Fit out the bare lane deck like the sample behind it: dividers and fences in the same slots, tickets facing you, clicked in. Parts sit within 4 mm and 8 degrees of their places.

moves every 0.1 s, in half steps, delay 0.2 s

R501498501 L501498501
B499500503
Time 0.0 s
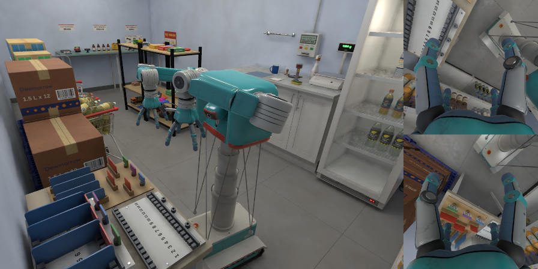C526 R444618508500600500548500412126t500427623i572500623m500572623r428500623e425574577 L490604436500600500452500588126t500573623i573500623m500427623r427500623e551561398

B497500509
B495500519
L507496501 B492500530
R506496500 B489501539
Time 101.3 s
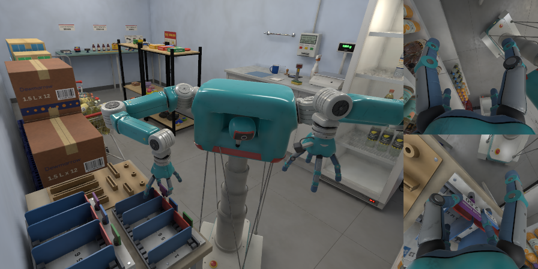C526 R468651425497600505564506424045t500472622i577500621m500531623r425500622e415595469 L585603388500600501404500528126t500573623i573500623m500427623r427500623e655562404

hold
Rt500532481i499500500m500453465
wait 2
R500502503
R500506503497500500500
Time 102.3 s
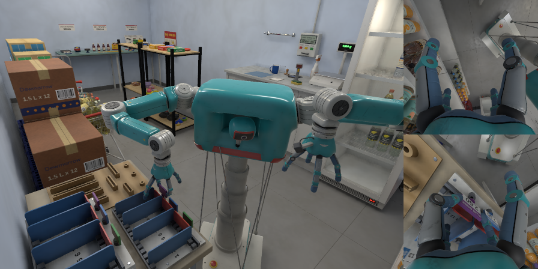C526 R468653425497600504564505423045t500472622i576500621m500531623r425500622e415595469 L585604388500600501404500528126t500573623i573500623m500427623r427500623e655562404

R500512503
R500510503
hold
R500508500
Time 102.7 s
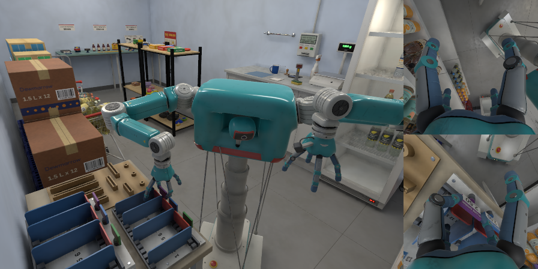C526 R468655425497600504564505423045t500472622i576500621m500530623r425500622e415596469 L585603388500600501404500528126t500573623i573500623m500427623r427500623e655562404

hold
hold
R500498503
R500488503
R500478500
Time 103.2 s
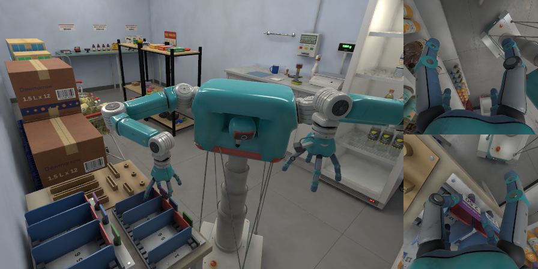C526 R468655425498600503564504423045t500472622i576500621m500530622r425500622e415597470 L585603388500600501404500528126t500573623i573500623m500427623r427500623e655562404

R501474501
R501482501501500501500
hold
hold
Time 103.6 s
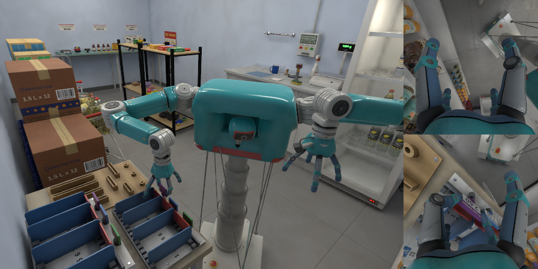C526 R468652425497600504564505423045t500472622i576500621m500530622r425500622e415595469 L585603388500600501404500528126t500573623i573500623m500427623r427500623e655562404

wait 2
R500502500
R500508500501500501500
R500510500
R501508501
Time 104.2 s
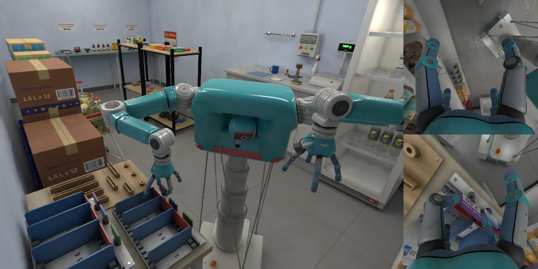C526 R468652425497600505564506424045t500472622i576500621m500530622r425500622e415595469 L585604388500600501404500528126t500573623i573500623m500427623r427500623e655562404

R500508503
R500510503
R501512501
R501512501
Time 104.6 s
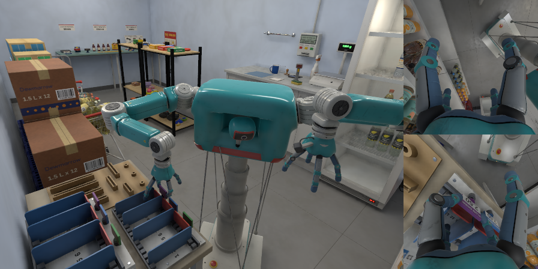C526 R468654425496600506564507424045t500472622i576500621m500530622r425500622e416596468 L585604388500600501404500528126t500573623i573500623m500427623r427500623e655562404

hold
hold
R501506501503500500500
R500500503501500499500
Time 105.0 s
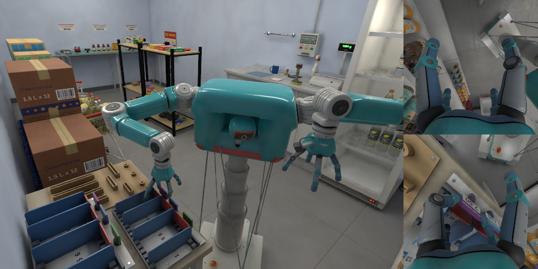C526 R468655425497600504564505423045t500471622i576500621m500530622r425500622e415597469 L585603388500600500404500528126t500573623i573500623m500427623r427500623e655562404

R499500504499500499500
R499498504497500497500
R499498504496500496500
R499500504496500496500
